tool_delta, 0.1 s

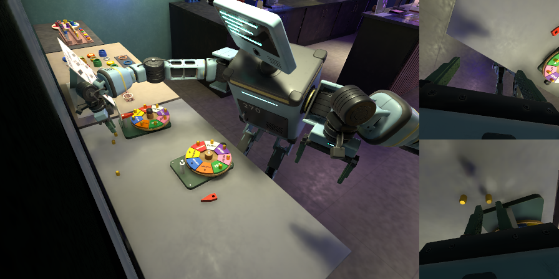R -421 692 858, 25 97 9, -34 0 94, 26. L 330 475 442, 0 100 0, -80 0 60, 110. Base. Camera 740, 3 65 76, 100 -5 0

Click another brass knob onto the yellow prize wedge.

R501501507 L500500500 B500500500
